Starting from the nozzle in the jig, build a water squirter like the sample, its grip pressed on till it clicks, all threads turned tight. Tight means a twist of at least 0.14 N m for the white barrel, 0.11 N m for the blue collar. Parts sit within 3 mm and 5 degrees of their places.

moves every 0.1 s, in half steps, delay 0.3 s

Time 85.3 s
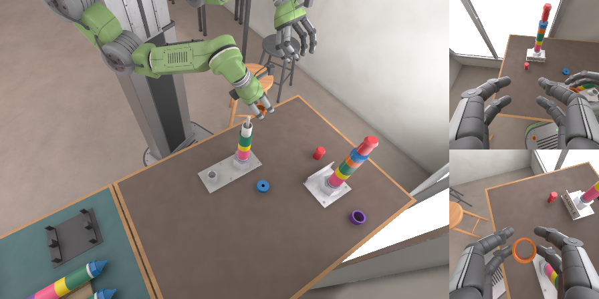C556 R532635390553584513525500403032t518476647i518524646m482526646r482474647e428602406 L559609419540574447420500440044t518530647i518470646m482470646r482530647e477595493

R465438430500534500500e506488498
R462466418500530500500m500493499
R469500428500520502500r500507498
R481526455500510502500
R491544481498504500500m500493499r500507499
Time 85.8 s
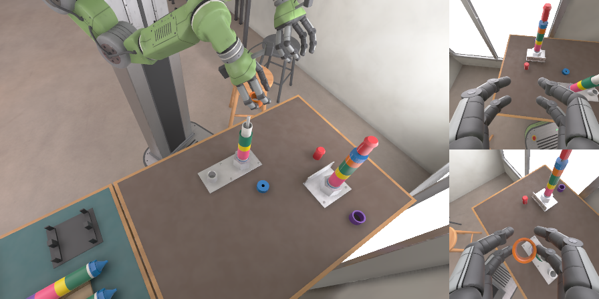C556 R525613376555584496492500400032t518476647i518524646m482526647r482474647e429596406 L559609419540574447420500440044t518530647i518470646m482470646r482530647e477595493

R496548494m500492499
R498536500
Rm500492498r500508498
Rm500492498
hold
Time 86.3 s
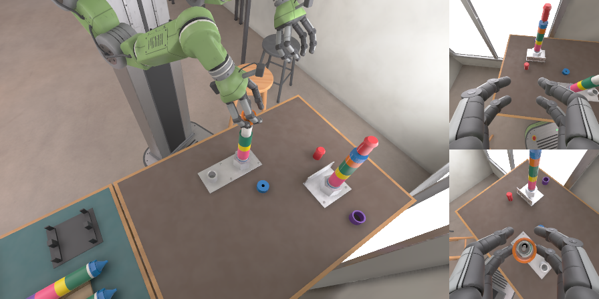C556 R521620364554584491483500402032t518476647i518524646m482526647r482474647e427598407 L559609419540574447420500440044t518530647i518470646m482470646r482530647e477595493

Rm500492498
R500504502r500509498
R500512502m500491497
R498520502
R498524502
R498528502r500510497
